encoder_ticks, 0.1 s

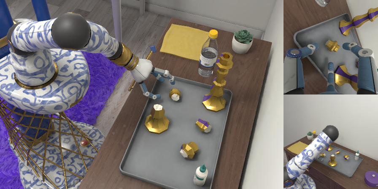R joints 6 51 55 141 31 -59 17, 437 306 861, 63 42 -66, 73 -62 30, 72, tips 0 -44 147, 38 22 147, -38 22 147. Torso joints 521. Base. Camera 939 -371 1835, -42 47 -77, 74 67 0
2116,2632,2678,3653,2402,1377,2246,72,0,-44,147,38,22,147,-38,22,147,521,0,0,2048

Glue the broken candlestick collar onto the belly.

2095,2654,2654,3607,2403,1395,2226,60,0,-38,147,33,20,147,-29,17,147,521,0,0,2048
